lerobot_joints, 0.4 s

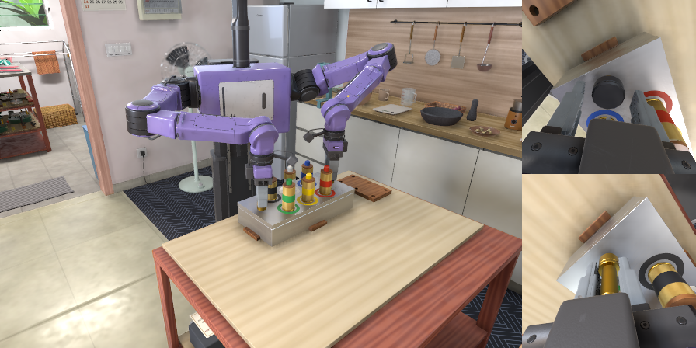R joints 89 26 85 98 -60 -103 -157, 477 -42 122, 0 0 -100, -99 16 0, 26. L joints 140 60 31 136 -61 -77 159, 361 233 128, 0 0 -100, 97 -25 0, 60. Torso joints 732. Base. Camera 1371 -284 634, -88 23 -42, 26 97 -1
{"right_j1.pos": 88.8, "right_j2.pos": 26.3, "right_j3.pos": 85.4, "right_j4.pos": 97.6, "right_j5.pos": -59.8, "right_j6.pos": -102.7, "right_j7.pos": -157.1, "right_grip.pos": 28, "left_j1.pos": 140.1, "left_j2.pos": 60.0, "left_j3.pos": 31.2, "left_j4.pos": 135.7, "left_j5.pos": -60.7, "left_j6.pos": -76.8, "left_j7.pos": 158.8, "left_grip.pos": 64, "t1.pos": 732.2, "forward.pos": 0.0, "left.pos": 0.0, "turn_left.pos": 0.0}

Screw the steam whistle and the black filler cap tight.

{"right_j1.pos": 88.6, "right_j2.pos": 26.3, "right_j3.pos": 85.3, "right_j4.pos": 97.5, "right_j5.pos": -60.1, "right_j6.pos": -102.5, "right_j7.pos": -157.3, "right_grip.pos": 18, "left_j1.pos": 139.3, "left_j2.pos": 59.8, "left_j3.pos": 31.0, "left_j4.pos": 135.6, "left_j5.pos": -61.7, "left_j6.pos": -76.0, "left_j7.pos": 158.8, "left_grip.pos": 64, "t1.pos": 732.1, "forward.pos": 0.0, "left.pos": 0.0, "turn_left.pos": 0.0}
